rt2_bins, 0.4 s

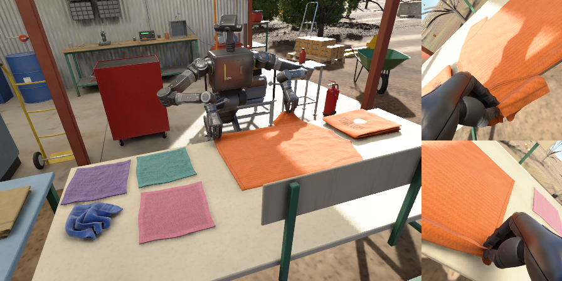R 509 -256 846, 0 0 -100, 100 1 0, 0, tips 14 37 125, 21 51 126, 2 51 126, -12 46 122, -27 49 109. L 406 238 873, 0 0 -100, -100 0 0, 0, tips 14 -40 124, 21 -50 126, 4 -49 125, -12 -47 122, -27 -49 109. Base. Camera 1726 -601 1516, -85 21 -48, 27 96 -6

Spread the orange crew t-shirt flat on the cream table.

0 135 128 133 128 135 128 255 128 128 128 128 128 128 128 128 128 128 128 128 128 128 128 158 128 151 128 135 129 255 128 128 128 128 128 128 128 128 128 128 128 128 128 128 128 128 128 128
